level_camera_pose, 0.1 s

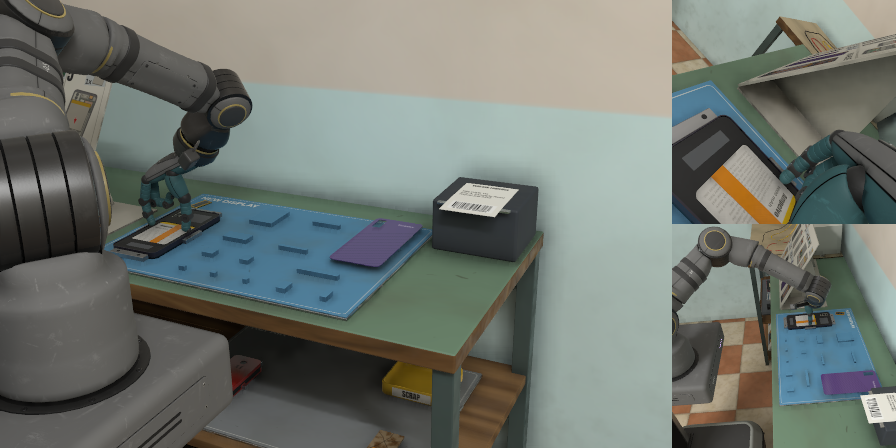R -259 431 1127, 0 100 0, -90 0 44, 33, tips 12 8 105, 12 70 106, 5 37 62. Base. Camera 1278, -1 36 93, 100 3 0
R435608532500600500410500544033t500500500i500500500m500500500 B500500500

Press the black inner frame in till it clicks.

R440603531500600500410500545052t500485499i500515499m499500500
